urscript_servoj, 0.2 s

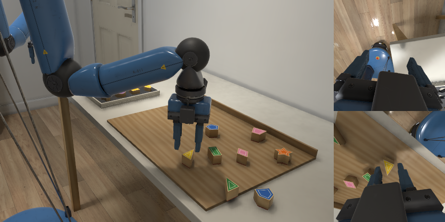R joints 54 2 109 0 -110 91, 289 -507 65, 0 0 -100, -58 82 0, 40. L joints 40 2 109 0 -111 20, 355 447 68, 0 0 -100, 87 -50 0, 94. Torso joints 710. Base. Camera -227 -974 462, 63 66 -41, 73 -68 2
servoj([0.9485, 0.0306, 1.8959, 0.0007, -1.9259, 1.5804]) # right
rq_move(147) # right
servoj([0.6999, 0.0350, 1.9018, 0.0014, -1.9362, 0.3520]) # left
rq_move(0) # left
set_torso([0.710])
set_base([0.000, 0.000, 0.0000])

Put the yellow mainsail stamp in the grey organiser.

servoj([0.9486, 0.0223, 1.8758, 0.0005, -1.8971, 1.5799]) # right
set_base([0.000, 0.000, 0.0004])
